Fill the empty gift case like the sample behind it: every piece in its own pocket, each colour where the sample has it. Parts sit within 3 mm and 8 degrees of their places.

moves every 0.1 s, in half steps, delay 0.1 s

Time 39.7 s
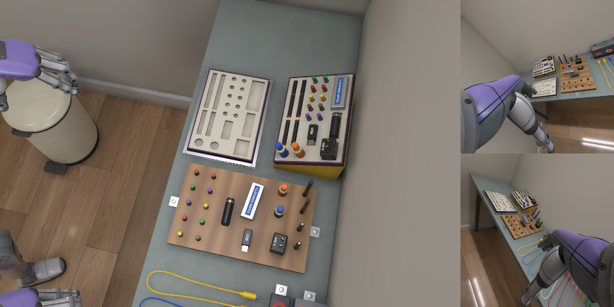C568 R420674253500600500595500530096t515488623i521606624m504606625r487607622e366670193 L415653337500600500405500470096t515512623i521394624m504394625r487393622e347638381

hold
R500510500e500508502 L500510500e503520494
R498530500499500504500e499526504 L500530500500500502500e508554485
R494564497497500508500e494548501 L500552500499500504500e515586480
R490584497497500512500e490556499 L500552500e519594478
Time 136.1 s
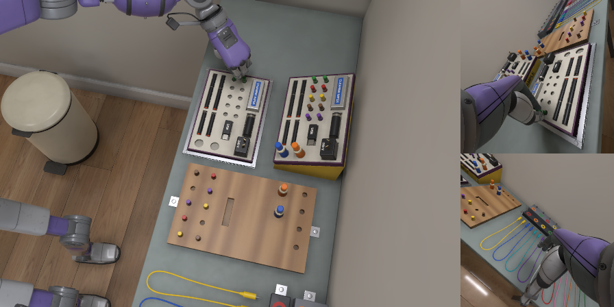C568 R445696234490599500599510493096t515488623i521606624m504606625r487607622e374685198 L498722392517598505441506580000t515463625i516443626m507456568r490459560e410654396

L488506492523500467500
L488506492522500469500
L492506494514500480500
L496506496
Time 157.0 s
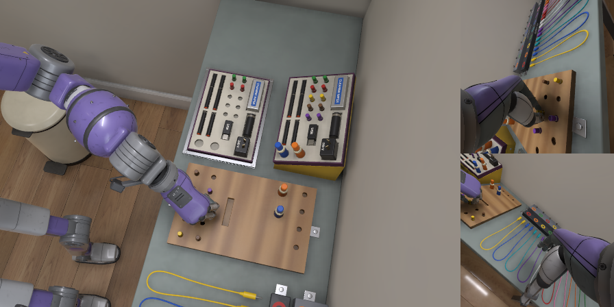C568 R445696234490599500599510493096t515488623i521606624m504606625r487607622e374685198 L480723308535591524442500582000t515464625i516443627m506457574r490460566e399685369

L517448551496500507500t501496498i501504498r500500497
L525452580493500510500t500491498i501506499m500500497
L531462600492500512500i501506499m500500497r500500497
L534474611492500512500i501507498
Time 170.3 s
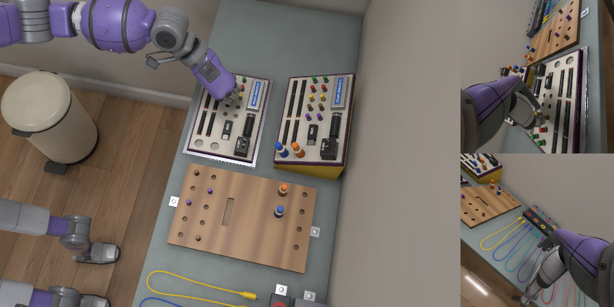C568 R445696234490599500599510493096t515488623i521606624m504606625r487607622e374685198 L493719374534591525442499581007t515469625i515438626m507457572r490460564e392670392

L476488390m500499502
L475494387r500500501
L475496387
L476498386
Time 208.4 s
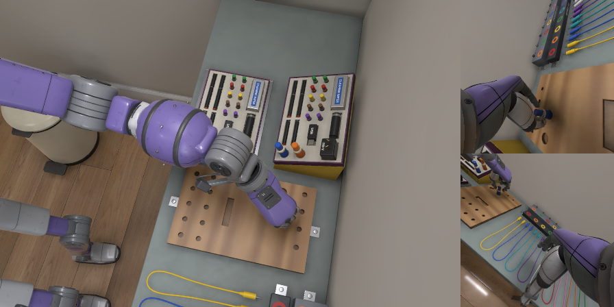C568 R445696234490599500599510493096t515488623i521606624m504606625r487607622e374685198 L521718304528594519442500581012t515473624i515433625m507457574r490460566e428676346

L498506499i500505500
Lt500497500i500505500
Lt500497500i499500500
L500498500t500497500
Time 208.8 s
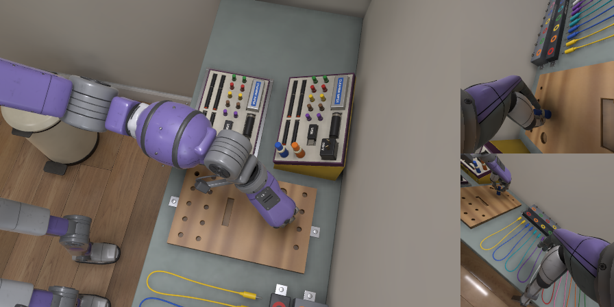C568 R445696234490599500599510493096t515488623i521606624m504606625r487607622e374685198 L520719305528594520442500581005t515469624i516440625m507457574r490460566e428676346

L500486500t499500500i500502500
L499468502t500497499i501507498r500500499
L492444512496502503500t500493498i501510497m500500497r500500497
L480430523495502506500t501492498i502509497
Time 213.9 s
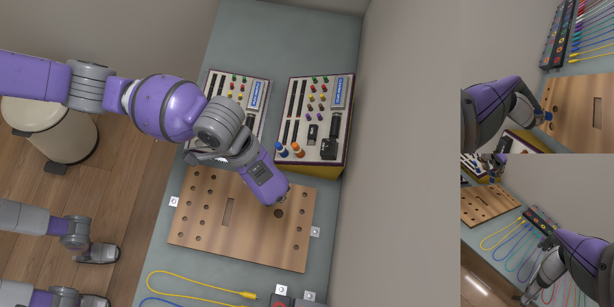C568 R445696234490599501599510493096t515488623i521606624m504606625r487607622e374685198 L513703312523596516442500581002t515467624i516443626m506456569r490460561e426675356

L421482583491500513500t501490497i502510496m500500497
L420492585493500514500t501489497i502510496m500500497r500499497
L421506583494500513500t501488497i501511496m500500497
L421518583492500512500m500500497e423504560
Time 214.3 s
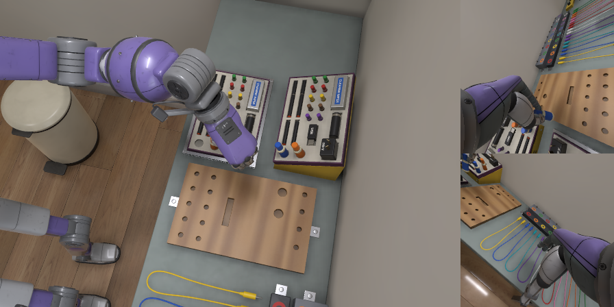C568 R445696234490599501599510493096t515488623i521606624m504606625r487607622e374685198 L497698328515598511442500581002t515467624i517444625m506456566r490459558e415676371

L425534579491500513500m500499498r500499499
L433546572492500512500
L451558554495500511500t501490497r500499499
L469562531496500507500t501491497i502510497r500499499
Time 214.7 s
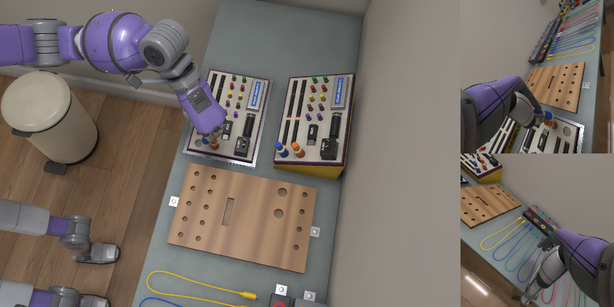C568 R445696234490599501599510493096t515488623i521606624m504606625r487607622e374685198 L481704344508600505441500581002t515466624i516443626m507455563r490458556e398677383

L487548513t501492497
L496528504i501509497
L500510500t501493498i501508497
Lt501492498
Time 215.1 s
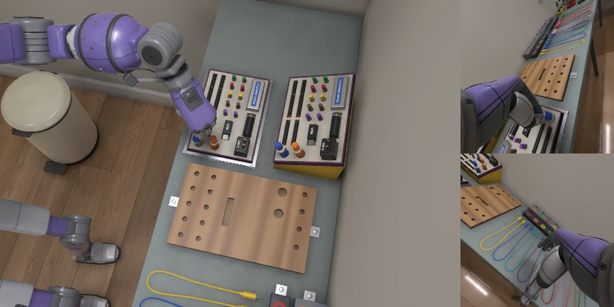C568 R445696234490599501599510493096t515488623i521606624m504606625r487607622e374685198 L477713348504600503441500581002t515467624i516444626m507455563r490457556e392678384

Lt502489497i502510497
Lt502488497
Li502511496
Lt501490497
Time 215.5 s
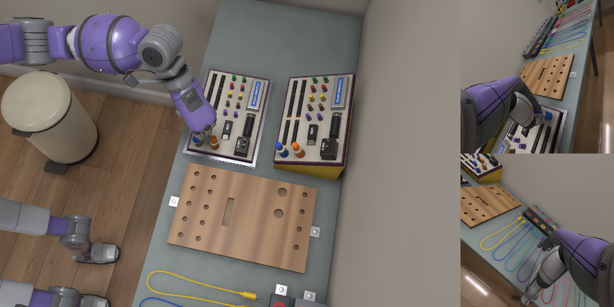C568 R445696234490599500599510493096t515488623i521606624m504606625r487607622e374685198 L477714348504600503441500581002t515467624i516444626m507455563r490457556e392678384

Lt501492498i501510497
Lt501493498i500508497
L500502500499500502500r500500501
L503506499493500501500t501494498i501507498m500500501
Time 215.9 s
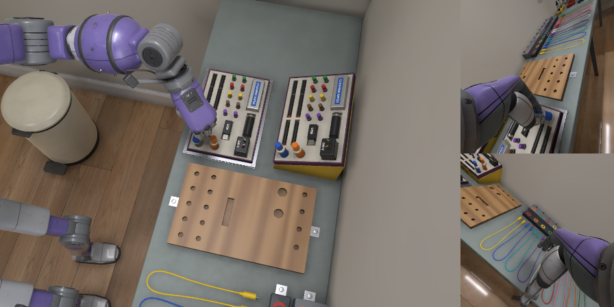C568 R445696234490599500599510493096t515488623i521606624m504606625r487607622e374685198 L477714348504600503441500581002t515466624i516444626m507455563r490457556e392678384

L504510500486498502500i501506498r500500502
L509510504488498501500t501492498i501507498m500501501
L508508506496498498500
L500506500509500487500
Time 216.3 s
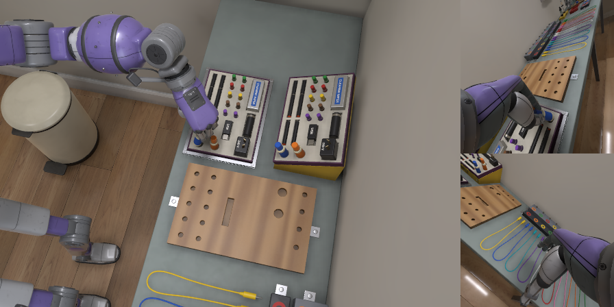C568 R445696234490599500599510493096t515488623i521606624m504606625r487607622e374685198 L478716348503600497441505580003t515467624i516443626m507455564r490457557e392678383

L488504492520500474500i501508497r500500499
L480504486525500468500t501493498
L482506487523500467500t501494498i501507498
L489506490515500478500r500501501
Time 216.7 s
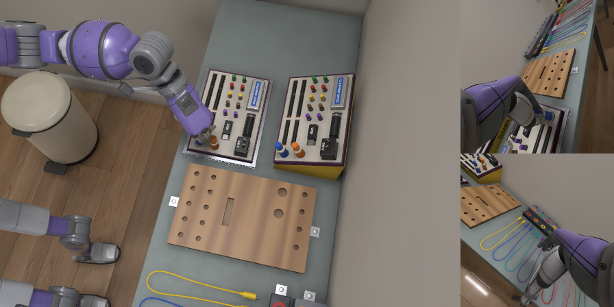C568 R445696234490599500599510493096t515488623i521606624m504606625r487607622e374685198 L477716348518598508441504581002t515467624i516444626m507456564r490457557e386680383

L494506495t501492498i501508498
Lr499500500
Lr500499499
Lt501493498i501507497
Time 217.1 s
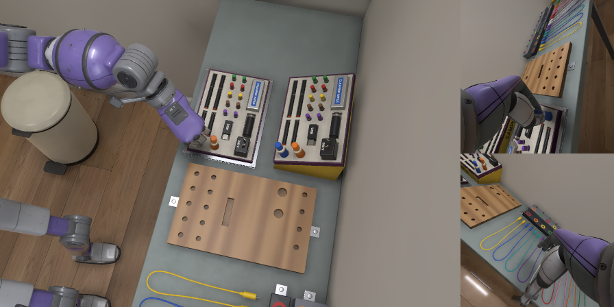C568 R445696234490599500599510493096t515488623i521606624m504606625r487607622e374685198 L475717346527595514442504581002t515467624i516444626m507456564r490458558e381681382

Lt501495499i501505498m500500501r500500501
Lt501496499i501504499m500500502r500501502
Lt501495499i501505499m500500503r500501503
Lt501492498i501507498m500500501r500501501
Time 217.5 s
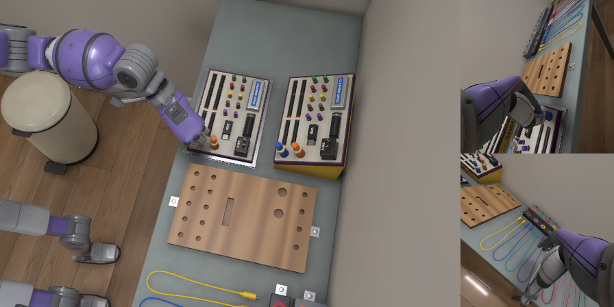C568 R445696234490599500599510493096t515488623i521606624m504606625r487607622e374685198 L475717346527595514442505581003t515467624i516443626m507456565r490457558e381681382

Lt501493498
Lt500496499i500504499
Lt500499500i500501500
L500502500t500501500i500499500
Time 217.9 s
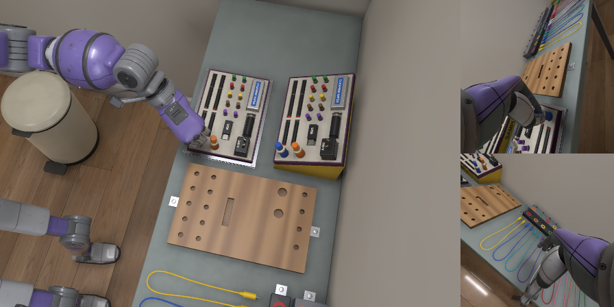C568 R445696234490599500599510493096t515488623i521606624m504606625r487607622e374685198 L475717346527595514442504581002t515467624i516443626m507456566r490458559e381681382

Lt500502500i500499500
Lt500502500i500498500
Lt500503500i500497500
L500498500t500505500i499493500m500500502r500500501
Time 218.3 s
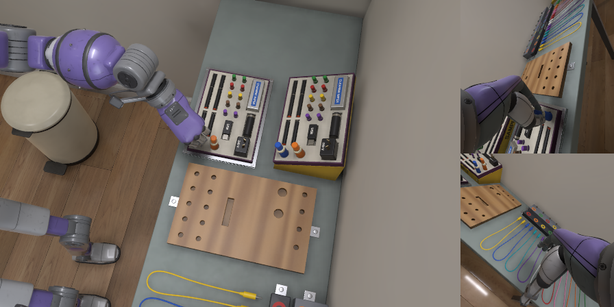C568 R445696234490599500599510493096t515488623i521606624m504606625r487607622e374685198 L475718346527595514442504581005t515469624i516442626m507456566r490458559e381681382

L500486500t500510500i499488499m500501503r500501504e503502499
L501470503t500514500i499484499m500501504r500501505e505498503
L501454516499498502500m500501504r500501505
L501444534t500505500i500492500m500501503r500500504
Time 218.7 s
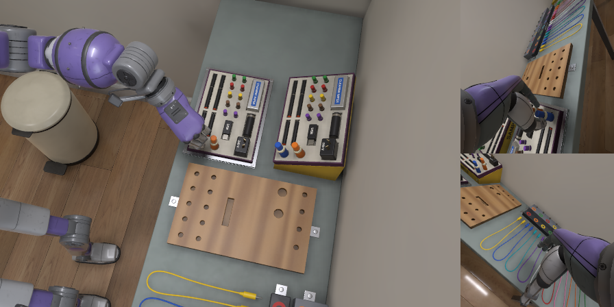C568 R445696234490599500599510493096t515488623i521606624m504606625r487607622e374685198 L475715347527595514442504581019t515478625i515431626m507457569r490459562e381681382

L499450560501496503500m500500504r500500502
L500458580500494504500i500499500r500500501
L502466595500492504500e496466536
L503474597500492504500e494470530
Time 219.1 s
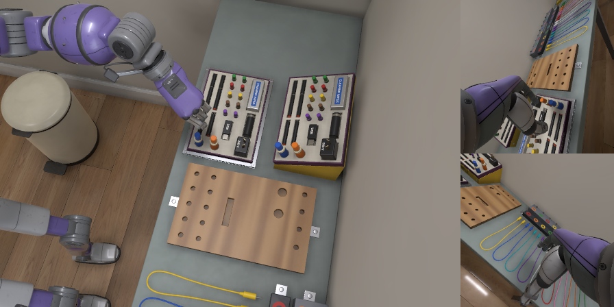C568 R445696234490599501599510493096t515488623i521606624m504606625r487607622e374685198 L475706355525596515440504580028t515483625i515423625m507457573r490459565e382675389

L500484598502492505500e494472526
L501488597503492504500
L501494592503494504500
L502502586501494503500
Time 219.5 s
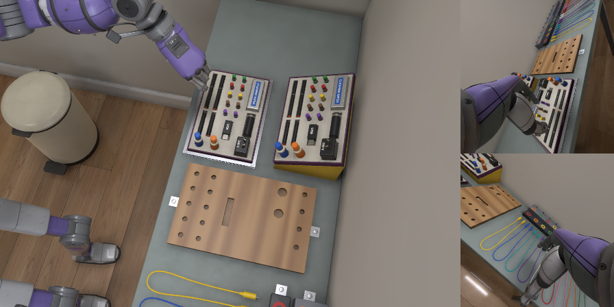C568 R445696234490599501599510493096t515488623i521606624m504606625r487607622e374685198 L475701375521596516435502576028t515483625i515423625m507457574r490460566e380669395

L501510565501496503500
L501514543
L501510521
L501504507
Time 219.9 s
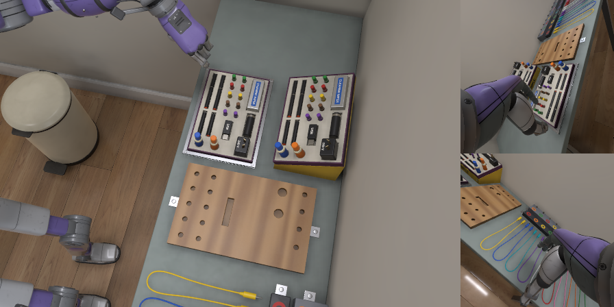C568 R445696234490599500599510493096t515488623i521606624m504606625r487607622e374685198 L475702392519597517433500574028t515483625i515423625m507457574r490460566e380666397

hold
hold
hold
hold
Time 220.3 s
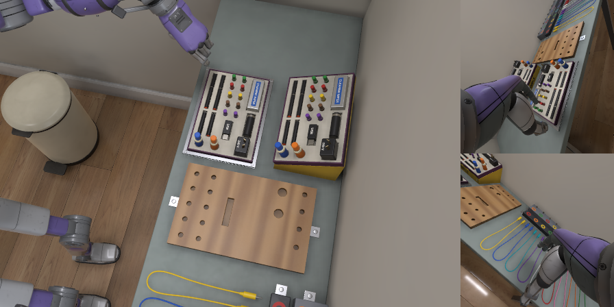C568 R445696234490599500599510493096t515488623i521606624m504606625r487607622e374685198 L475703393519597518433500574028t515483625i515423625m507457574r490460566e380666397

hold
hold
hold
hold
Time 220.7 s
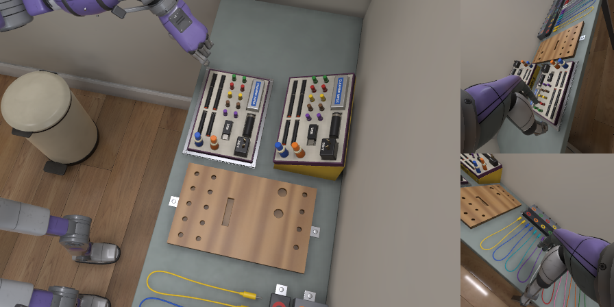C568 R445696234490599500599510493096t515488623i521606624m504606625r487607622e374685198 L475703393519597518433500574028t515483625i515423625m507457574r490460566e380666397

done
